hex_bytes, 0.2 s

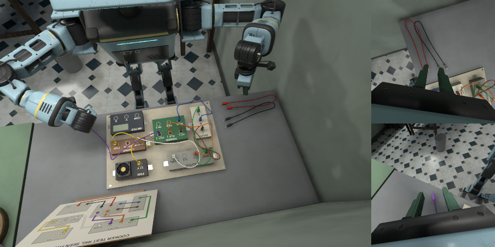R -486 827 408, -51 71 48, 70 1 72, 46. L 265 716 478, 25 96 -8, -35 1 -94, 25. Base. Camera 932, 0 91 40, 100 0 0

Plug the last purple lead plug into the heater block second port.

70679F98B80A9527B6951800800800800800800C5F800800800
